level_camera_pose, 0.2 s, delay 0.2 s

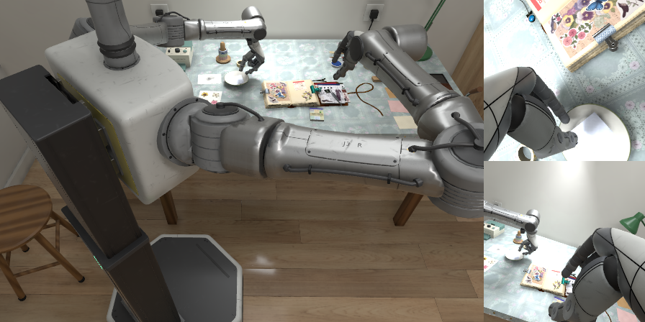R 250 524 807, -33 91 26, 9 -24 97, 25, tips 14 23 135, 16 79 136, 7 47 80, -11 43 71. L 9 863 1302, -58 81 2, -81 -57 -13, 5, tips 16 -35 134, 17 -66 135, 7 -46 80, -11 -43 71. Camera 1666, 0 75 67, 100 0 0
R563631452467591526509476597025t500500500i500500500m500500500r500500500 L502716575442581502419443487005t500500500i500500500m500500500r500500500

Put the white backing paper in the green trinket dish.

R563631452466591526509476597024m500499500 L504704576442581502419443487005
